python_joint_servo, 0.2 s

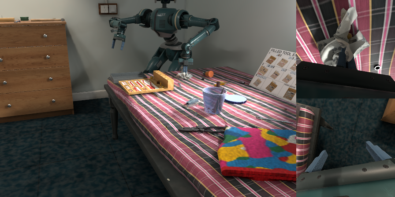R joints 76 53 -83 123 -117 84 -111, 443 -195 178, 34 0 -94, 0 -100 0, 110. L joints -1 89 -32 108 77 -59 -117, 312 461 34, 1 0 -100, -66 75 -1, 2. Torso joints 201. Base. Camera 2015 1656 575, -69 -64 -34, -68 73 0
right.servo_j([1.335, 0.931, -1.449, 2.138, -2.046, 1.469, -1.930])
right.gripper.move(0.110)
left.servo_j([-0.015, 1.549, -0.561, 1.883, 1.352, -1.028, -2.042])
left.gripper.move(0.002)
torso.move(0.201)
base.move(0.000, 0.000, 0.000)

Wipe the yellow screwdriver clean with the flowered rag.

left.servo_j([-0.034, 1.573, -0.576, 1.924, 1.334, -0.996, -1.999])
left.gripper.move(0.000)
